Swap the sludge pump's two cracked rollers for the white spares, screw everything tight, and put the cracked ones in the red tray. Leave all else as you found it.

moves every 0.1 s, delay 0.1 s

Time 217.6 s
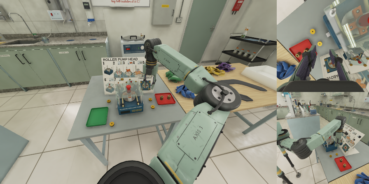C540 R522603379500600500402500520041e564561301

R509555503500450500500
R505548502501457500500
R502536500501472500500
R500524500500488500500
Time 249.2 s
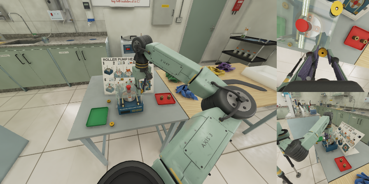C540 R505592356500600500590500543026e566557295

hold
hold
hold
R499502500500525500500
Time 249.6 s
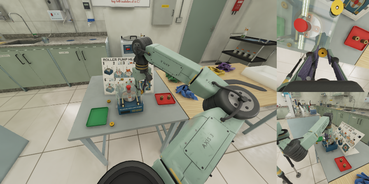C540 R505592356500600500590500543025e566557295

R499502500500550500500
R499502500500560501500
R499502501500560501500e496477489
R499502501500563500500e496481492
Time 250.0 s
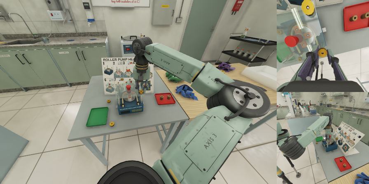C540 R505592356500600500594500466025e565549291

R499502501500562500500e498492496
R500501501500562500500e500501500
R500501501500562500500e500499499
R500501501500561500500e500501501
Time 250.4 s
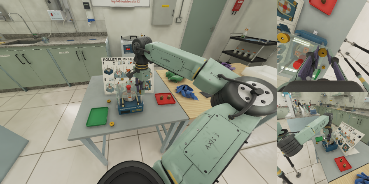C540 R505592356500600500533500406025e565547290

R500501501500563500500e500500500
R500501501500561500500e500500500
R500501501500562500500e501501500
R501501500500561500500e500499500
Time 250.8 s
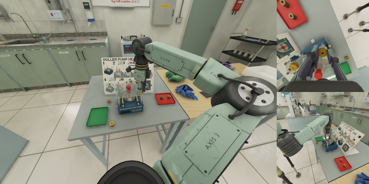C540 R505592356500600500446500416025e565547290

R501501500500562500500e501503501
R501501500500561500500e500500500
R501501500500560500500e500500500
R501501500500561500500e500500500
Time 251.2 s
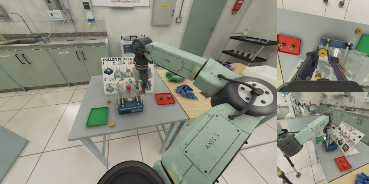C540 R505592356500600501401500490025e565547290

R501501500499561500500e499500501
R500501499499561500500e500502501
R500501499500562500500e500499499
R500501499500561500500e500500500
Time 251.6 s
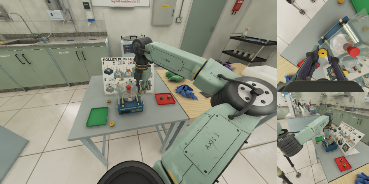C540 R505592356500600501431499572025e565546290

R500501499499557500500e499497499
R500501499499536500500e499499500
R500501499500513500510e501504502
R500500499500480500500
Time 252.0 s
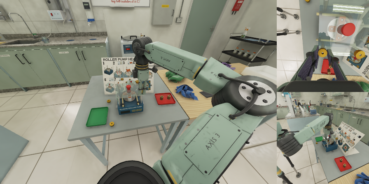C540 R505592356500600501478499598026e565547290

R499500499499453500500
R499500500499440500500
R500500500500439500500
R500500500500439500500e501509504
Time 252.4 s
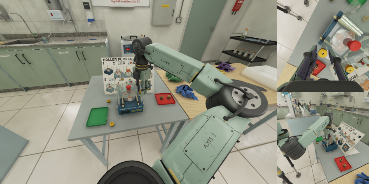C540 R505592356500600500417500555036e566555294

R500500500500438500500e500503502
R500500500500438500500e500499500
R500500500500439500500e500501500
R500500500500440500500e500499499
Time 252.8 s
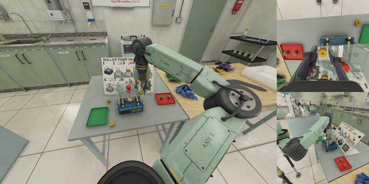C540 R505592356500600500405500468036e566555294

R500500500500440500500e500497498
R501500500500440500500e500498499
R500500500500440500500e500500500
R500500501500439501500e500502501
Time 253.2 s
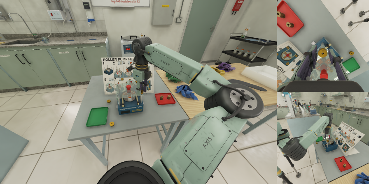C540 R505592356500600500465500406036e566555294

R500500500500438500500e500500500
R500500500500439500500e500501501
R500500500500440500500e500499500
R500500500500440500500e500502501
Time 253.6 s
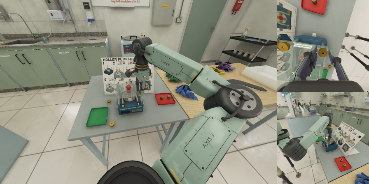C540 R505592356500600500553500415036e566555294

R500500500500440500500e500500500
R500500500500438500500e500502501
R500500500500440500500e499496499
R500500500500441500500e500500500
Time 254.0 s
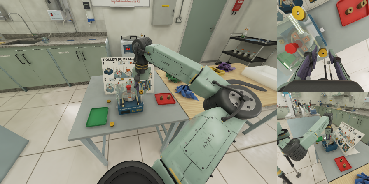C540 R505592356500600500599500488036e566555294

R500500500500444500483
R500500500500463500500
R500500500500489500500
R500500500500520500500
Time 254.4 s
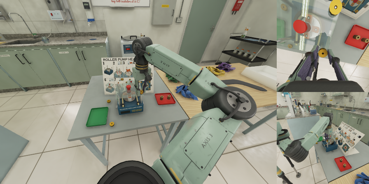C540 R505592356500600500591500541026e567558296

R499500500500546500500
R499500500500559500500e497477490
R499500500500562500492
R499500500500561500500
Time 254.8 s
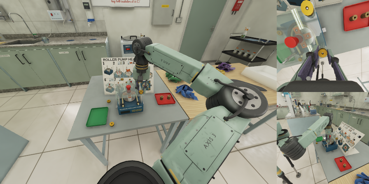C540 R505592356500600500597500476025e566553293

R499500500500560500500e497489496
R499500500500560500500e498494498
R499500500500561500500e499499500
R499500500500560500500e500501501
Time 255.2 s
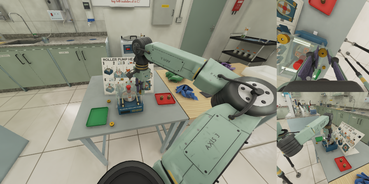C540 R505592356500600500531500405025e565547290

R499500501500560500500e500500501
R499500501500560500500e500501501
R500500501500562500500e499498500
R500500501500560500500e500501501
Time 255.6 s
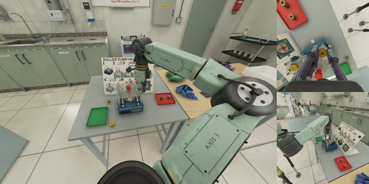C540 R505592356500600500446500416025e565547290

R500500501500561500500e500500500
R500500501500561500500e500501500
R500500500500560500500e500502501
R500500500500561500500e500499500
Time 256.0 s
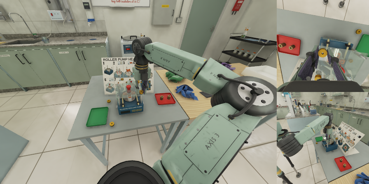C540 R505592356500600500400500491025e565547290

R500500500500560500500e500501501
R500500500500562500500e500499499
R501500500500560500500e500501500
R501500500500561500500e500500500
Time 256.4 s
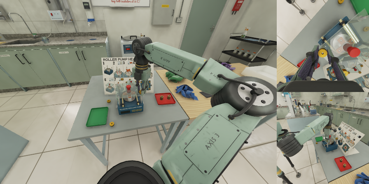C540 R505592356500600500431500572025e565547290

R500500500500556500510e500501501
R500500500500537500500
R500500499500515500500
hold
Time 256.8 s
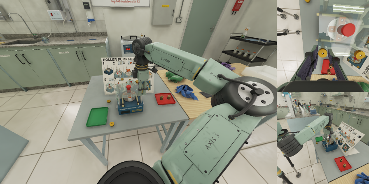C540 R505592356500600500479500598034e565547290

R500500500500501500500
hold
hold
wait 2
R500500500500475500500
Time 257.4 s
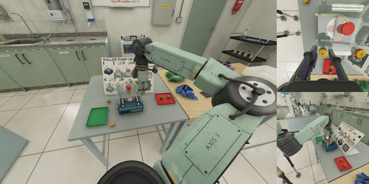C540 R505592356500600500481500598035e565546290

R500500500500450500500
R500500500500441500500
R500500500500439500500
R500500500500438500500e500510506
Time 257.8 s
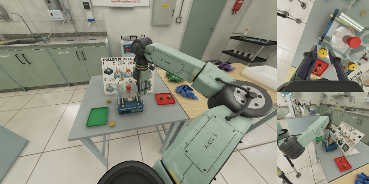C540 R505592356500600500423499563035e566554294

R500501500500440500500
R500500500500440499500e500499500
R500500500500440500500e499496499
R500500500500439500500e500496498
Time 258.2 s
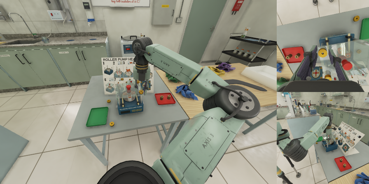C540 R505592356500600500402500479035e566555294

R500500500500440500500e500501500
R500500500500439500500e500499500
R500500500500439500500e501502500
R501500500500440500500e500500500
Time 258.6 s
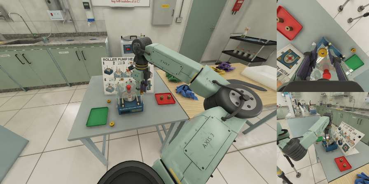C540 R505592356500600500455500411035e566555294

R500500500500438500500e500501500
R500500500500439500500e500500500
R500500500500440500500e500502501
R500500500500439500500e500499500
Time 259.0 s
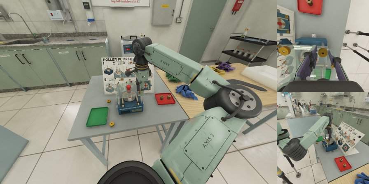C540 R505592356500600500542500409035e566556294

R500500500500439500500e500496498
R500500500500439500500e500500500
R500500500499440500500e499500501
R500500500499439500500e499500501
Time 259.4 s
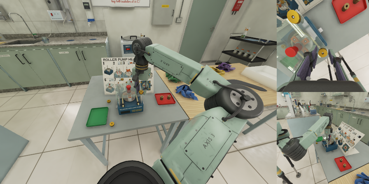C540 R505592356500600500597500477035e566555294

R500500500500444500484
R500500500500462500500
R500500500500488500500
R500500500500520500500
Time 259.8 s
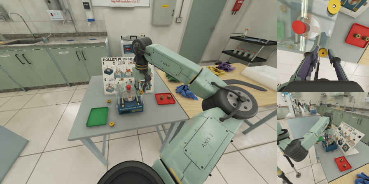C540 R505592356500600500591500541027e566558296

R500500500500547500500e499482491
R499500500500559500500
R499500500500560500492
R499500500500561500500
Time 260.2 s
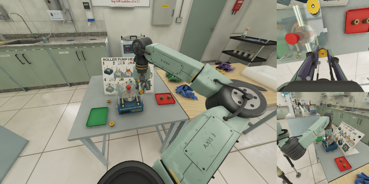C540 R505592356500600500597500476025e565550292

R499500500500560500500e498490495
R499500500500560500500e500498499
R499500500500560500500e500499500
R499500500500561500500e500501501
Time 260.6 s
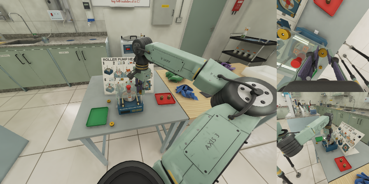C540 R505592356500600500543500410025e565547290

R499500500500562500500e499499500
R499500501500561500500e500502502
R500500501500561500500e499500501
R500500501500561500500e499500501
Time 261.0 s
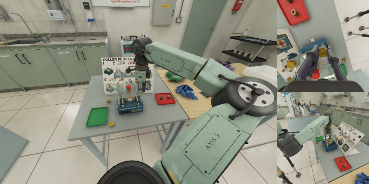C540 R505593356500600500455500411025e565547290

R500500501500561500500e500502501
R500500501500560500500e499499501
R500500501500560500500e500501501
R500500500500561500500e499496499
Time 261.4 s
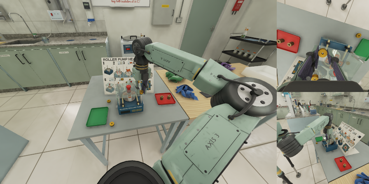C540 R505592356500600500402500480025e565547290

R500500500500560500500e499498500
R500500500500561500500e500502501
R500500500500560500500e500502501
R500500500500560500500e499498500
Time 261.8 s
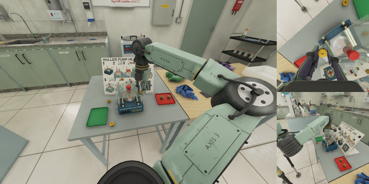C540 R505592356500600500416500555025e565547290

R500500500500557500500e499498500
R500500500500537500500
R500500500500512500510
R500500499500480500500
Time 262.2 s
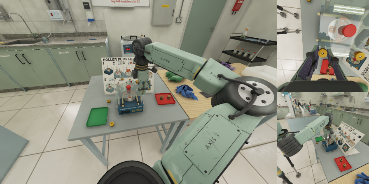C540 R505592356500600500478500598025e565546290

R500500500500453500500
R500500500500442500500
R500500500500439500500e503524512
R500500500500440500500e501513507
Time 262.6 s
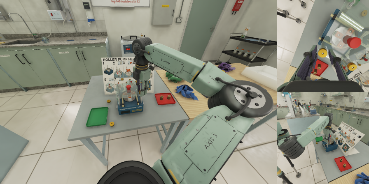C540 R505592356500600500423500564035e566554294

R500501500500439500500e500505503
R501500500500440499500e499496499
R500500500500439500500e499500501
R500500500500440500500e500498499
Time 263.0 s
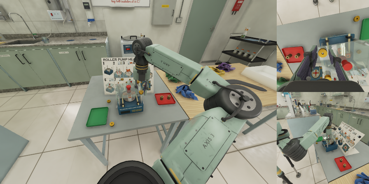C540 R505592356500600500402500478035e566555294

R500500500500440500500
R500500500500441500500e500499499
R500501500500440500500e500501500
R501499500500440500500e500497498
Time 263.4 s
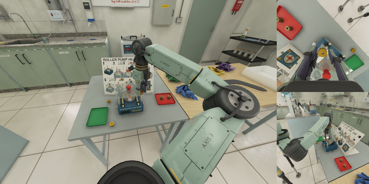C540 R505592356500600500455500411035e566555294

R500500500500439500500e500502501
R500500500500440500500e500499500
R499500500500439500500e500499500
R500500500500439500500e499496499
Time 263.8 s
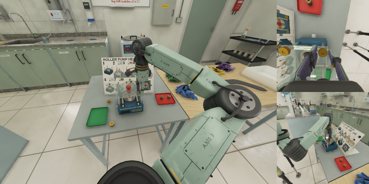C540 R505593356500600500542500409035e566555294

R500500500500440500500e500501500
R501500500500439500500e500500500
R500500500500438500500e500501501
R500500500500439500500e499498500
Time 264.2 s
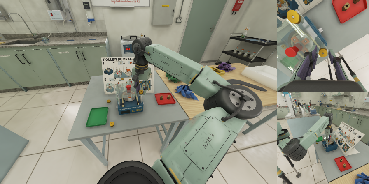C540 R505593356500600500597500476035e566556294

R500500500500443500480
R500500500500462500500
R500500500500483500500
hold
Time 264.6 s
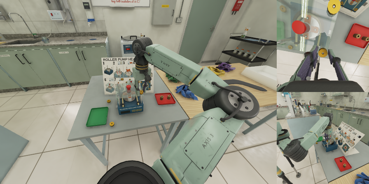C540 R505592356500600500591500542026e567558295

hold
hold
hold
R500500500500524500500
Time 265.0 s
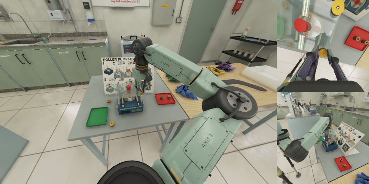C540 R505592356500600500590500543025e567558295

R500500500500547500500e498481492
R500500500500556500500
R500500500500558500500
R500500500500558500500
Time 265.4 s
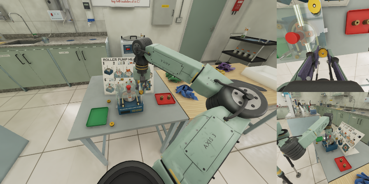C540 R505593356500600500598500479025e566550292

R500500500500558500500e497491497
R500500500500557500500
R500500500500557500500e499499500
R500500500500557500500e500503502
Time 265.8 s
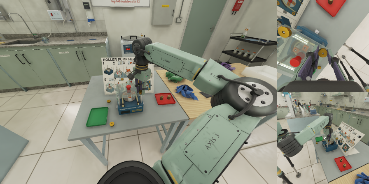C540 R505593356500600500549500413025e565546290

R500500500500558500500e500502502
R500500500500557500500e500502502
R500500500500557500500e499498500
R500500500500558500500e499499500
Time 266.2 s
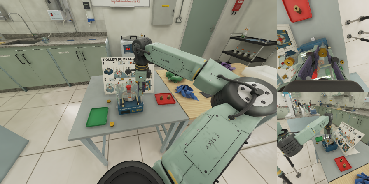C540 R505593356500600500466500406025e565547290

R500500500500557500500e499498500
R500500500500558500500e500502501
R500500500500558500500e500501501
R500500500500558500500e500502501
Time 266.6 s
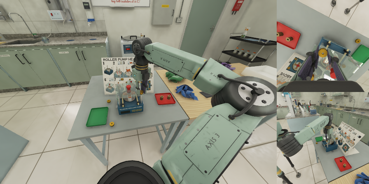C540 R505592356500600500406500465025e565547290

R500500500500557500500e499497499
R500500500500559500500e499498500
R500500500500559500500e500501501
R500500500500558500500e500500500
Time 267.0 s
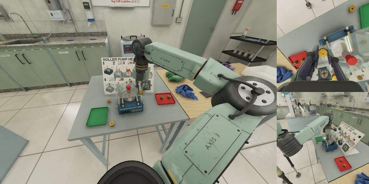C540 R505593356500600500411500546025e565547290

R500500500500558500500e501503501
R500500500500557500500e500500500
R500500500500558500500e500501501
R500500500500559500500
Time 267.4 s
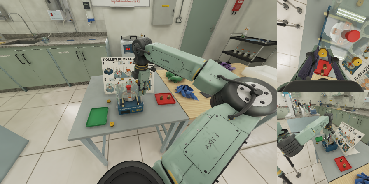C540 R505593356500600500476500597025e565547290

R500500500500556500500e496486494
R501500499499537500500
R500500499499518500500
hold
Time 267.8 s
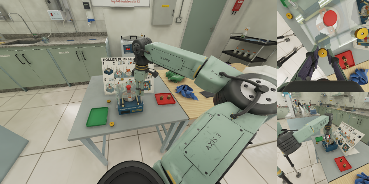C540 R505593356500600500539500592026e564543289

hold
R499500500500501500504
hold
R499500500500498500510
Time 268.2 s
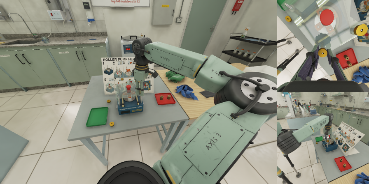C540 R505593356500600500541500591025e564543289

R499500499500485500500
R500499499500474500486
R500500500500478500500
R500500501500492500500
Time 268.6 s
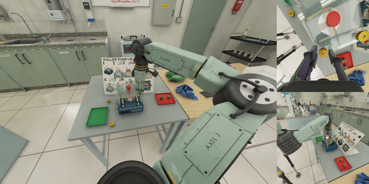C540 R505593356500600500518500598031e565546290

R500500500500511500500
R500500499500526500500
R500500499500522500500
R500500499500512500500
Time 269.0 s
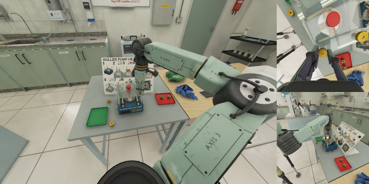C540 R505593356500600500536500593026e564543288

hold
hold
R499500500500501501510
hold
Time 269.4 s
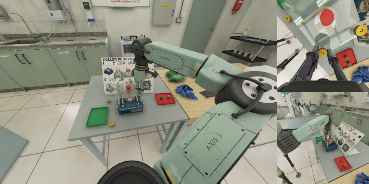C540 R505593356500600500541500591026e564542288

R500500500500501500500
hold
R500499500500500500506
R500491500500499500500
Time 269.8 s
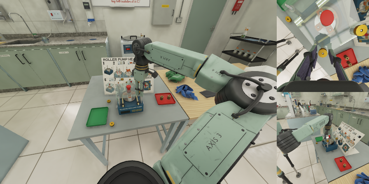C540 R505593356500600500541500591036e564542288

R498483498500494500500
R488483492500475500500e498504507
R477489485499454500500e499513514
R465495477499443500500e497516518
